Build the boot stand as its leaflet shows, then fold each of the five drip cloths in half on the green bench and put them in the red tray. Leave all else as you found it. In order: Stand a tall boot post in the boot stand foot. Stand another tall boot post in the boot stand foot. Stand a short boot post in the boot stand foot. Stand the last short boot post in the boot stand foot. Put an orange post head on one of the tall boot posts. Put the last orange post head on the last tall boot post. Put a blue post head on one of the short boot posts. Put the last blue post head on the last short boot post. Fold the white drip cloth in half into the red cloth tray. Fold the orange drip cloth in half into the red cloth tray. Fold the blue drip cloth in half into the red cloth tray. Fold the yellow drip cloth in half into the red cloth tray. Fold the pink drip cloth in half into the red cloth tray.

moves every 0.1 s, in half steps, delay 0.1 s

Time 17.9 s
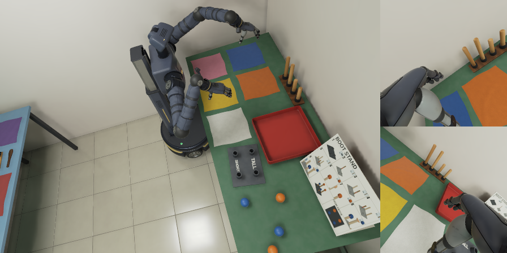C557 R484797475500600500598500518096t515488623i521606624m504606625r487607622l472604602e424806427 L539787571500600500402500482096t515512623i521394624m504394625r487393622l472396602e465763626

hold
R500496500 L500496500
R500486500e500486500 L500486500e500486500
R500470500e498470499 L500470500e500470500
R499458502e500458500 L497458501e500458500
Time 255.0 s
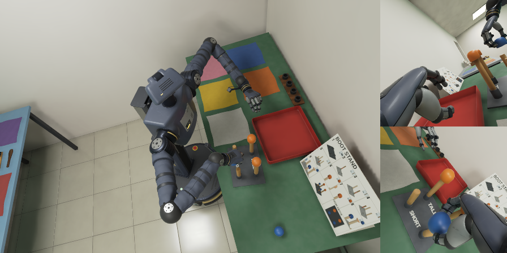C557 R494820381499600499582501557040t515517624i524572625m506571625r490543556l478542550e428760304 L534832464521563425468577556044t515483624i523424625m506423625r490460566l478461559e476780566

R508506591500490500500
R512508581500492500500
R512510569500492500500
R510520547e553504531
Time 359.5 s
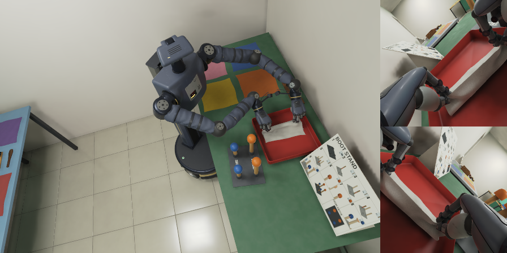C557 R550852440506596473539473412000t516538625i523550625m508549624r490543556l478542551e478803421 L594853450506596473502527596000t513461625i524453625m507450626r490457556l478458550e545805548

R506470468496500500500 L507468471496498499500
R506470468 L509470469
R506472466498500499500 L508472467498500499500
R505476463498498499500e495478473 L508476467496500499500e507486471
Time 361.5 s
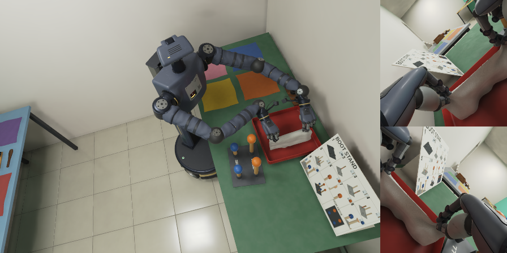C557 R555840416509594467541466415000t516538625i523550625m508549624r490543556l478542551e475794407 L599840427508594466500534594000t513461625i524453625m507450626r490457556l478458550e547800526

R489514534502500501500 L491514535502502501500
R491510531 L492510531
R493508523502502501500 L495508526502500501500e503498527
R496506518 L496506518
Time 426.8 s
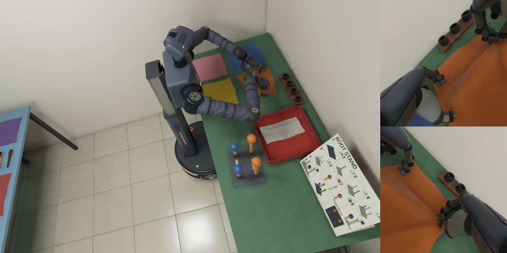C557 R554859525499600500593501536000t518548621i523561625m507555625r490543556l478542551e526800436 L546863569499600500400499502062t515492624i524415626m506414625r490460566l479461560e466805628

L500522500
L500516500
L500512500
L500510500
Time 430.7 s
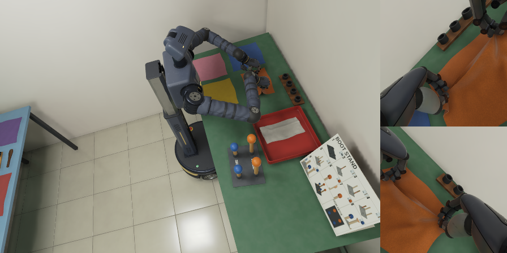C557 R555856525500600500593499536000t518548621i523561625m507555625r490543556l478542551e526799435 L547865569500600500400500501000t517453619i523439625m505442623r490458556l478458551e466807627

R503458499500498496500 L504442501501504496500t501485493i498516494m500509496
R508456501500498496500 L507440503501504496500t501484493i498517494r500499500
R515460501501498496500 L514442503501504496500
R524464505502498494500 L524446505502504494500
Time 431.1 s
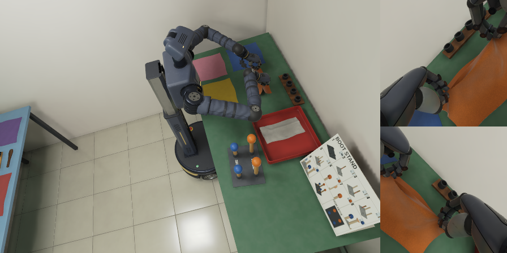C557 R556847525504600500592496538000t518548621i523561625m507555625r490543556l478542551e528794434 L548852569503600501400503505000t518453620i523439626m505442623r490457556l478458551e466803629

R532468506500498494500 L532452506502504494500i497518493m500510495
R540474507500498496500 L538462506500504496500t501483492
R545478506501498496500e506482507 L544466508500502496500e522482493
R547482507502498494500e505482508 L546474509501500496500
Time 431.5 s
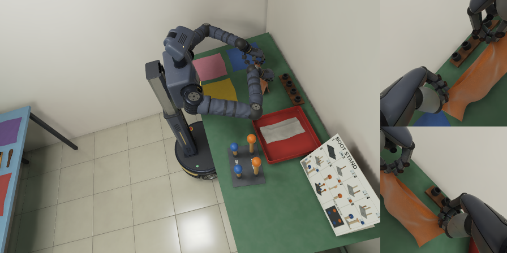C557 R564841526507600501592493539000t518548621i523561625m507555625r490543556l478542551e529791435 L555842571507600501401507508000t518453620i523439626m506442624r490457556l478458551e469800629

R548482509502498494500 L547478507502500494500
R548482509500498494500 L547482507500500494500
R548480508 L546480509
R540482507501500496500 L540484509501498496500
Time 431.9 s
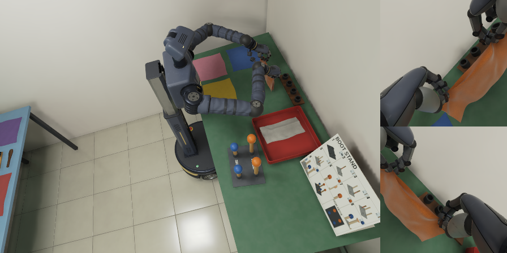C557 R574837528511599502591489541000t518548621i523561625m507555625r490543556l478542551e530787437 L566838572510599502401510508000t518453620i523439626m506442624r490457556l478458551e474798626

R534486506501500496500 L532488506501498496500
R526490504501500496500 L525490503501500496500
R518492503 L516492502
R508496501501500498500 L507496503
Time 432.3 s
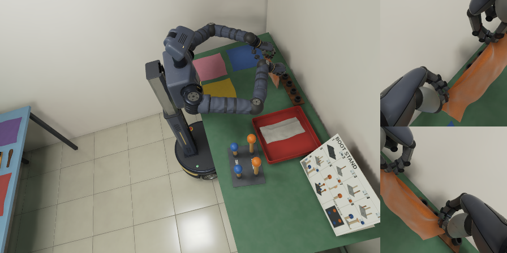C557 R581834529513599502590487541000t518548621i523561625m507555625r490543556l478542551e530786440 L572835574512599503401512507000t518453620i523439626m506442624r490457556l478458551e478797624

L502498501
hold
hold
L500500500
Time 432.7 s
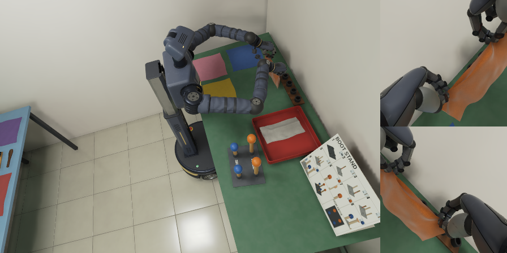C557 R582834530514599503590486541000t518548621i523561625m507555625r490543556l478542551e530786440 L573835574512599503401512507000t518453620i523439626m506442624r490457556l478458551e479797624

hold
hold
hold
hold
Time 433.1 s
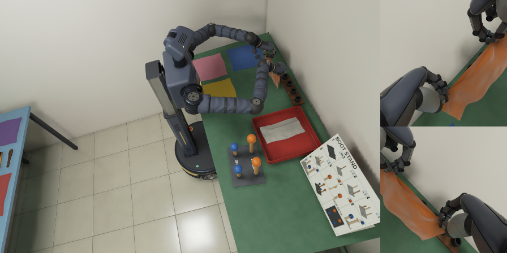C557 R582834530514599503590486541000t518548621i523561625m507555625r490543556l478542551e530786440 L573835574512599503401512507000t518453620i523439626m506442624r490457556l478458551e479797624

hold
hold
hold
hold
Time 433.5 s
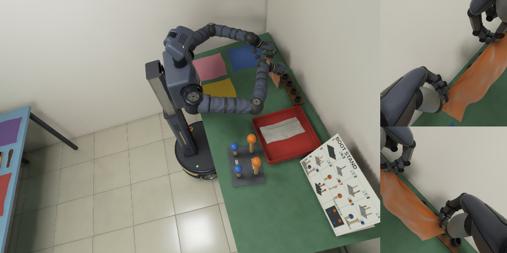C557 R582834530514599503590486541000t518548621i523561625m507555625r490543556l478542551e530786440 L573835574512599503401512507000t518453620i523439626m506442624r490457556l478458551e479797624

hold
hold
hold
hold
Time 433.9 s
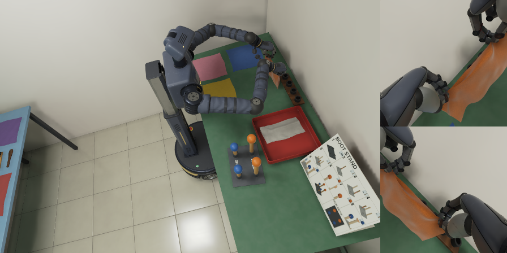C557 R582834530514599503590486541000t518548621i523561625m507555625r490543556l478542551e530786440 L573835574512599503401512507000t518453620i523439626m506442624r490457556l478458551e479797624

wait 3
R500500500
R500504500501500498500 L500506500499500497500
R498510499 L500514500500500496500
R496518499500500496500 L498524499500500494500
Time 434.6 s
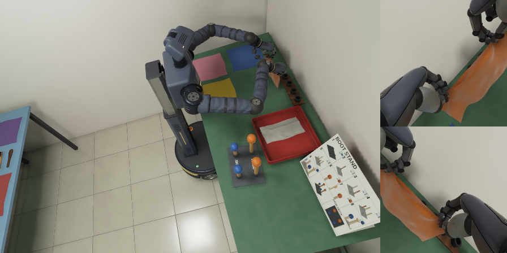C557 R582834530515599503590485541000t518548621i523561625m507555625r490543556l478542551e530786440 L573836574514599503401513507000t518453620i523439626m506442624r490457556l478458551e479797624

R494520500500502494500 L496528499500502494500
R482522497500502494500e497510492 L484528496502502494500
R469520492501500496500e496508483 L471524493502500494500
R460518491501500496500 L462520492500498496500
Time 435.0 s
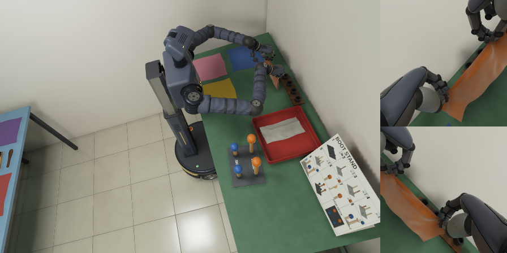C557 R579839529518598503590482540000t518548621i523561625m507555625r490543556l478542551e530789439 L571841573518598504402517508000t518453620i523439626m506442624r490457556l478458551e476800624

R460516491 L459516491
R460516493499498497500 L460514493499500497500
R460516493499498497500 L460516493501500498500
R460516493 L460516493501498496500e476502512
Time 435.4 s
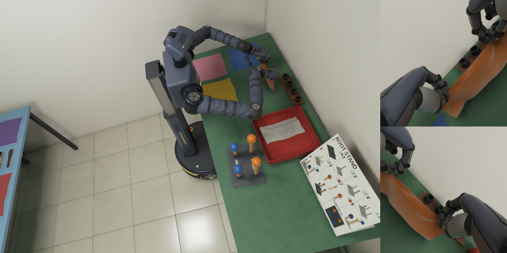C557 R571842528521598503589480541000t518548621i523561625m507555625r490543556l478542551e528792436 L563845572520598503402520507000t518453620i523439626m506442624r490457556l478458551e470803627

R460516493501500498500 L460518491
R462522494 L462522492499500497500
R466528494501498498500 L464526493
R466530494e494516493 L466526494501500498500
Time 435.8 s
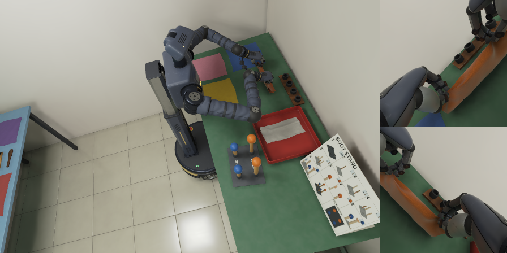C557 R562846526522597504589478541000t518548621i523561625m507555625r490543556l478542551e527796434 L554849570522597503403522507000t518453620i523439626m506442624r490457556l478458551e465804629

R466530494499500497500e495514496 L468526494
R468530494 L468528494501500498500
R468530494501500498500 L466528494
R468530494501500498500 L466528494501500498500
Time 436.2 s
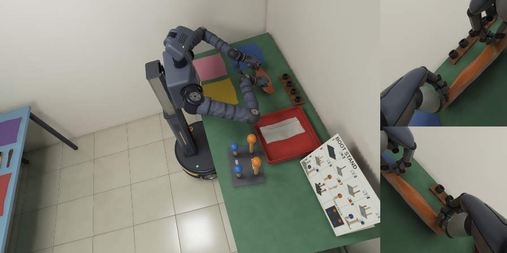C557 R555853525523597504588477541000t518548621i523561625m507555625r490543556l478542551e525799432 L548855569524597504403523507000t518453620i523439626m506442624r490457556l478458551e460806630

R466532494501500498500 L468528494
R466530494501500498500 L468528494499500497500
R468530494501500498500 L468526494499500497500
R472528496e491516501 L470520495501500498500
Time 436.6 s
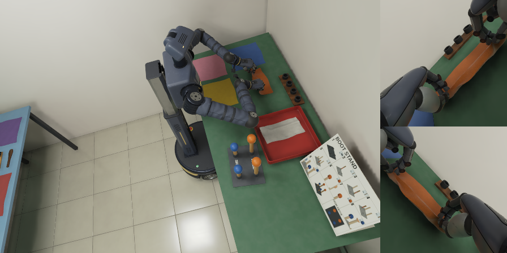C557 R548859524525597504588475541000t518548621i523561625m507555625r490543556l478542551e523805431 L541861567525597504403525507000t518453620i523439626m506442624r490457556l478458551e455809630

R476524495e493512502 L476516495
R480518497e496510500 L482512496
R486514497 L486510497
R494506500 L492504499
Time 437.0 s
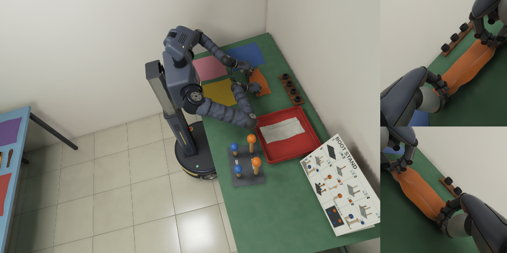C557 R544864523525597505588475541000t518548621i523561625m507555625r490543556l478542551e521808431 L536864566526596504404526507000t518453620i523439626m506442624r490457556l478458551e452810630

hold
hold
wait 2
R504492500 L506492502
R512484502499500502500 L512484502499500502500
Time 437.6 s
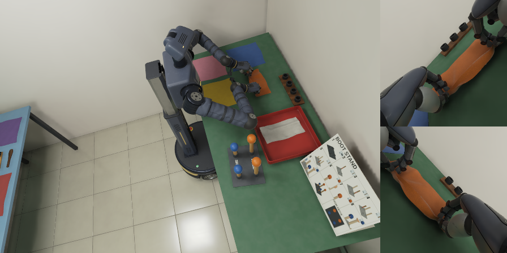C557 R543865523525597505588475541000t518548621i523561625m507555625r490543556l478542551e521809431 L535865566526597504404525507000t518453620i523439626m506442624r490457556l478458551e451811631

R520472503 L518474503499500504500
R526462505499500504500 L526466504500500504500
R530454505498500506500 L532456506500500506500
R538444506500500506500e518458503 L538448508498500506500e533472502
